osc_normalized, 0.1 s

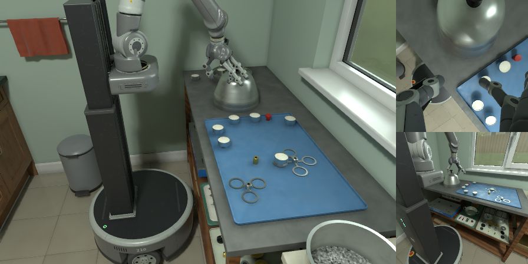R 452 23 980, 11 14 -98, 77 -63 0, 73, tips 0 -49 176, 30 124 157, 0 47 178, -30 124 157. Base. Camera 178 -1257 1508, 11 84 -54, 99 -14 -2

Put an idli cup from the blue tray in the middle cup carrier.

[-0.023, -0.136, -0.061, 0.000, 0.003, -0.017, 0.03, 0.000, 0.000, 0.000, 0.000, 0.000, 0.000, 0.000, 0.000, 0.000, 0.000, 0.000, 0.000, 0.000, 0.000, 0.000]
